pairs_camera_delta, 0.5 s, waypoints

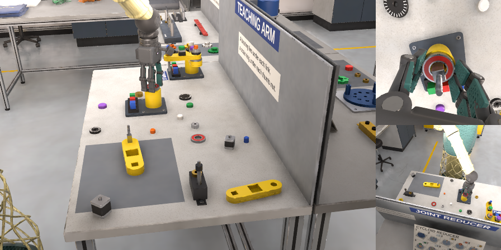R -129 -148 1488, 2 88 47, -36 44 -82, 52. Base. Camera 652, -2 -88 -47

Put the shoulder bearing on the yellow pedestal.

position x=-1 y=+1 z=+0 rotation rx=+0.0 ry=+0.4 rz=+0.3 grip=+15 | base forward=+0 left=+0 turn_left=+0.0
